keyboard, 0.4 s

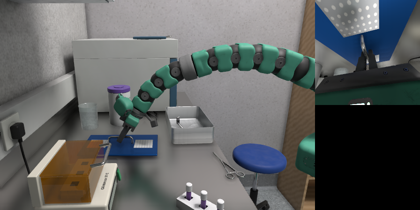R -152 404 876, -52 85 0, -1 0 -100, 8. Camera 438, 0 29 96, 100 1 0

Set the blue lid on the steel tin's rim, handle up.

> d18 r61 w6 e4 x8
